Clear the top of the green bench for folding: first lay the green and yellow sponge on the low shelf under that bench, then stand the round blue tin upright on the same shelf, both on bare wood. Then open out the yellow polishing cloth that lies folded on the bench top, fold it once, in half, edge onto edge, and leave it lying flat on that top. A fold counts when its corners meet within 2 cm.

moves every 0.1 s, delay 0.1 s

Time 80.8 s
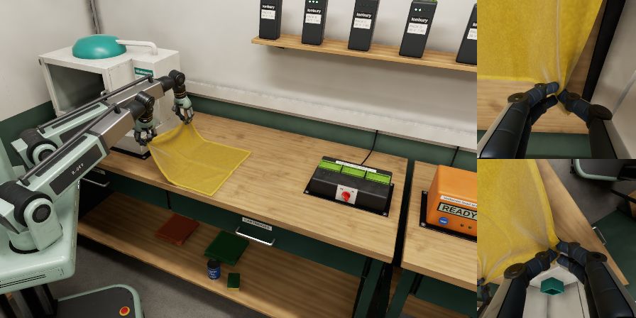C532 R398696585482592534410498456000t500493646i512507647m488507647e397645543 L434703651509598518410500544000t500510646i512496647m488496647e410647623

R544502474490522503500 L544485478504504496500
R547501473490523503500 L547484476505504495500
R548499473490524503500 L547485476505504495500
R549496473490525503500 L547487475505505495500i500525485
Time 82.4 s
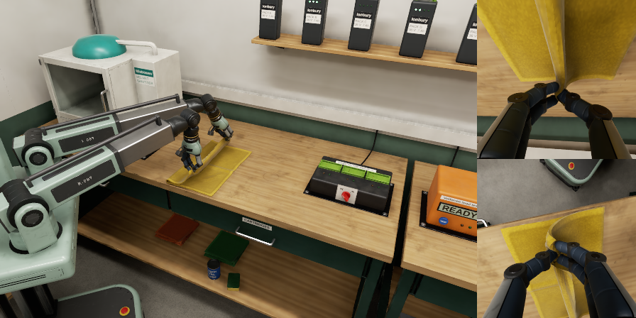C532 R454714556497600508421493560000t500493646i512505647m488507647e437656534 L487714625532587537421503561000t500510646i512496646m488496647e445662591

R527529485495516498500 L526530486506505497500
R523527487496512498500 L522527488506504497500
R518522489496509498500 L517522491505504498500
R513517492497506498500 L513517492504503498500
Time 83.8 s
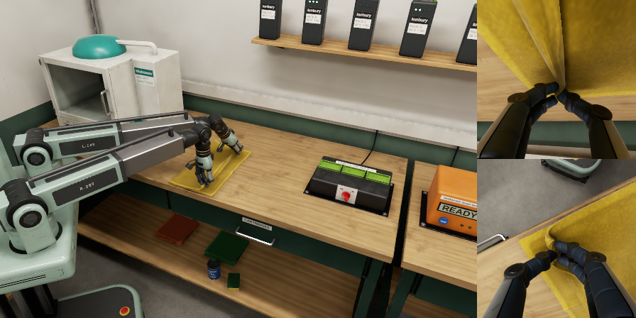C532 R465726551502600502433500574000t500493646i512505647m488507647e445666533 L498726619538583542425501566000t500510646i512496646m488496647e451675584

R504499497t500533477i500475485m500473485 L510499497502501495500t500466478i500524485m500528483
R503499497t500523485i500483490m500482490 L508498498t500476485i500515490m500518488
Rt500502496i500501497m500500497 Lt500495495i500498497m500499496
Rt500487500i500514500m500512500 Lt500510500i500485500m500485499
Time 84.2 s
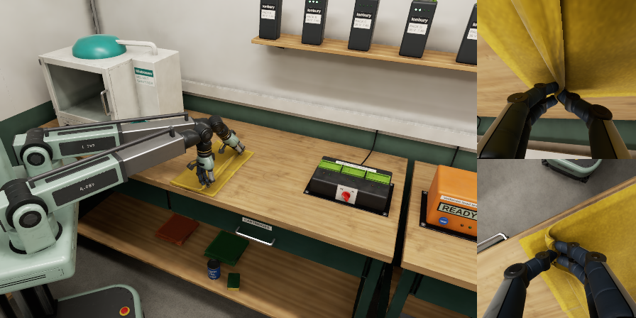C532 R466726550502600502433500574000t500493645i512506646m488507647e446666533 L501726618542580542426503567000t500510645i512495646m488495647e452676583

Rt500484501i500516501m500514501 Lt500514501i500484501m500484500
R499499500t500484501i500515501m500514501 Lt500514502i500484502m500485501
Rt500493500i500506500m500507500 Lt500506501i500493501m500493501
Rt500499500i500501500m500502500 Lt500501500i500499500m500499500
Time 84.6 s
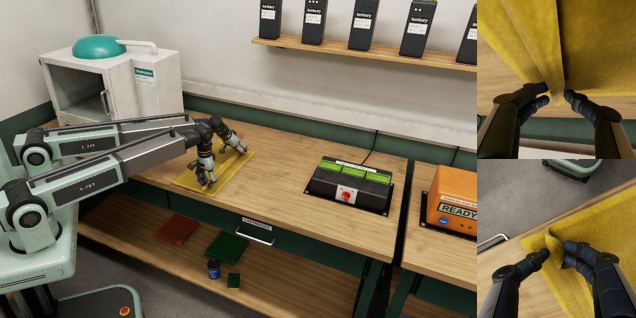C532 R466726550502600501433500574024t500479646i512520647m488520647e446666533 L501726618542580543426503567024t500521645i512480646m488480646e452676583

R500499500m500499500 L500499499
R505499497 L504499494501503500500
R511498494i500499500 L508499488502506500500i500501500
R519498490500500501500 L513498481504509500500
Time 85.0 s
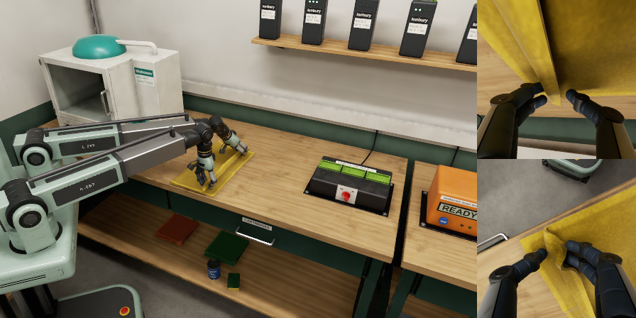C532 R467726549502600501433500574027t500478646i512522647m488522647e447666532 L502726618543580542427503568027t500523646i512478646m488479647e452676582

R523497488499500501500 L517498477505511499500
R526497486 L519497475505511498500
R525495485t500494500i500506500m500506500 L519495475504510497500t500506500i500493500m500494500
R520488486t500488500i500512500m500512500 L514488476503508497500t500511500i500488500m500488500
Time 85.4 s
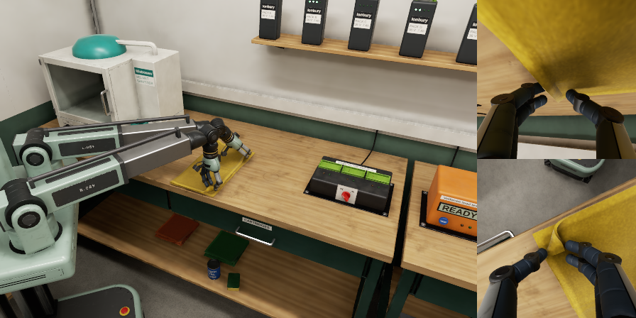C532 R473726547501600501433500574026t500478646i512521647m488521647e453665531 L506726612548578542434501575027t500523645i512479646m488479647e454677578

R512479487 L507479480t500510500
R502468487 L497468484501503498500
R491460486 L488460487
R481455482 L476455486
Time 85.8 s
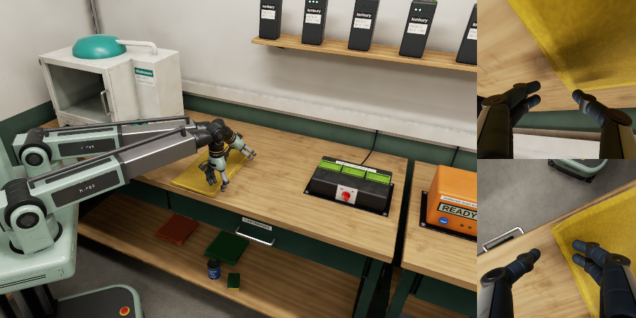C532 R478721543501600501433500574049t500466646i512532647m488532647e457661528 L510721606552575540439500579048t500533646i512468646m488468647e454674573

R472453477 L468452484
R466452472 L460452481
R463453470 L458453480
R465457472 L459457482
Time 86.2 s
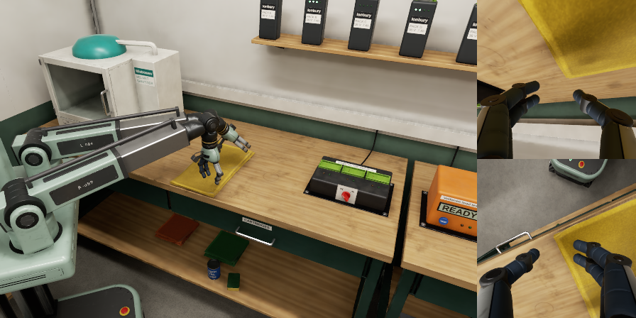C532 R470705535501600501433500574050t500466646i512533647m488533647e447647519 L500705600553575540440501580050t500534646i512467646m488467647e442659567

R470463476 L465463484
R479475484 L476475489500500501500
R489486491 L487485494
R495494496
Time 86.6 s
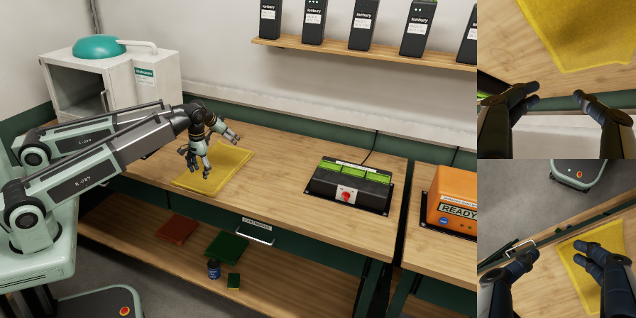C532 R461694528501600501433500574050t500466646i512533647m488533647e440639513 L489694595553575540440500580050t500534646i512467646m488467647e433652563

hold
hold
R500499500
hold
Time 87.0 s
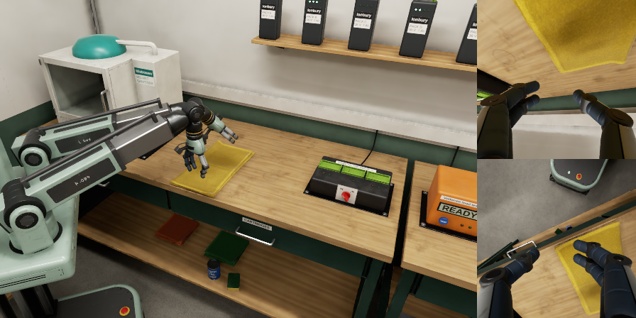C532 R460694527501600500433500574050t500466646i512533647m488533647e440639513 L489693595553575540440500580050t500534646i512467646m488467647e433651563

hold
hold
hold
hold
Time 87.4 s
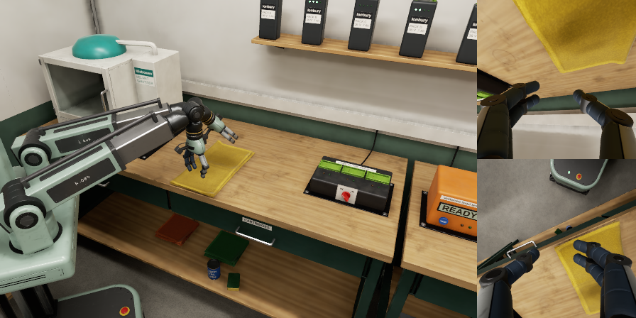C532 R460694527501600500433500574050t500466646i512533647m488533647e440639513 L489693595553575540440500580050t500534646i512467646m488467647e433651563

hold
hold
hold
hold
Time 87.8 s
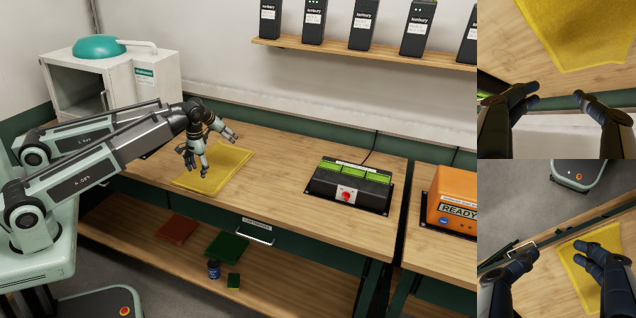C532 R460694527501600500433500574050t500466646i512533647m488533647e440639513 L489693595553575540440500580050t500534646i512467646m488467647e433651563

done
